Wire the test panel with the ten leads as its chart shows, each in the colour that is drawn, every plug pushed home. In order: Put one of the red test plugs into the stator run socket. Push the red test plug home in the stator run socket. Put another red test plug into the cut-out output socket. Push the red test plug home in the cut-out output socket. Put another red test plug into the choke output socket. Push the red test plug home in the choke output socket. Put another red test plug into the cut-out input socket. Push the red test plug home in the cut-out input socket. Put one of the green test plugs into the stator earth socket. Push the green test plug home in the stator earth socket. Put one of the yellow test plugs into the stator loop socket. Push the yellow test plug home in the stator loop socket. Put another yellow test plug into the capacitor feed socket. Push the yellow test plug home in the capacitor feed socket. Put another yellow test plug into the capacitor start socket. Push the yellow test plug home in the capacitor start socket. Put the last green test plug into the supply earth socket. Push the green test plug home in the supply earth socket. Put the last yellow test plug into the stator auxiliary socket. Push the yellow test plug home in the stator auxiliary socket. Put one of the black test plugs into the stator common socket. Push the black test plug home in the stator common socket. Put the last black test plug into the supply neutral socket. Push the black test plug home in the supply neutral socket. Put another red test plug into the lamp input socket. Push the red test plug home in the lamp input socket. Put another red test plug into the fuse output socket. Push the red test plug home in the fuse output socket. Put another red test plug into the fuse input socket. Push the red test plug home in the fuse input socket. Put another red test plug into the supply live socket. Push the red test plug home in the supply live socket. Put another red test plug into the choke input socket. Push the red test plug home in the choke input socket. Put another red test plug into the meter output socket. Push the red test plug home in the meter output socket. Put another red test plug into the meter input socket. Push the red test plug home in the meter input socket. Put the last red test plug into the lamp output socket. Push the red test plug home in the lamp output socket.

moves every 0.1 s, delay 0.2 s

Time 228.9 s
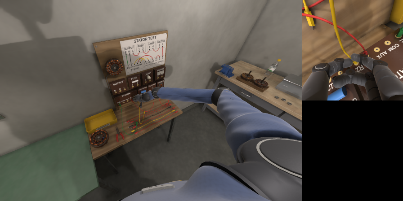C546 R464703449457570557412453492000t500488667i515504672m485475620e605615366 E480545

hold
hold
hold
R498498501
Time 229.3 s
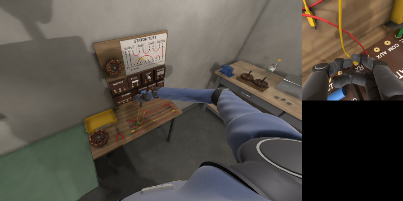C546 R464703449457570557412453492000t500489667i515504672m485475620e605615366 E480545

R497498504
R496498506
R496497507t500502501i500493498
R495496507t500505499i500490496
